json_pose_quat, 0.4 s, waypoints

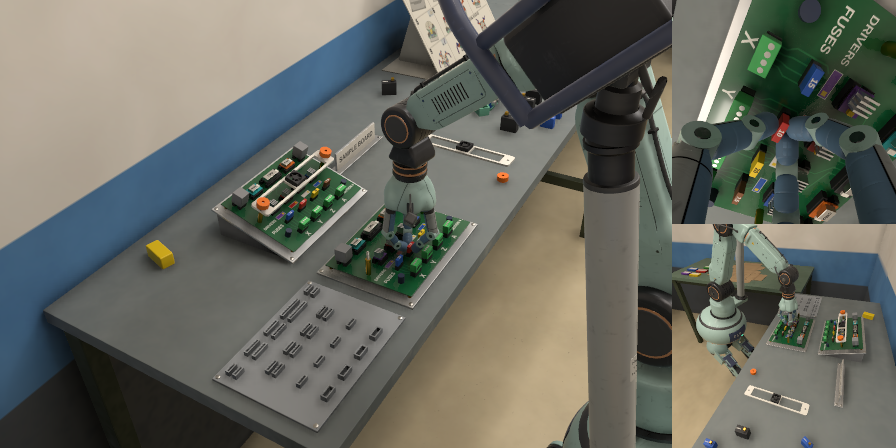R 408 51 34, -1 2 -100, 96 27 -1, 6, tips 0 -14 145, 8 7 144, -6 7 145. Base. Camera -307 775 820, 64 -50 -59, -64 -76 -6
{"arm": {"position": [0.408, 0.051, 0.034], "rotation": [0.009, -0.604, -0.797, -0.003], "gripper": 0.006, "thumb": [0.000, -0.014, 0.145], "index": [0.008, 0.007, 0.144], "middle": [-0.006, 0.007, 0.145]}, "base": [0.000, 0.000, 0.000]}

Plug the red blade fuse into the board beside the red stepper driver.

{"arm": {"position": [0.408, 0.051, 0.040], "gripper": 0.008, "middle": [-0.008, 0.007, 0.145]}}
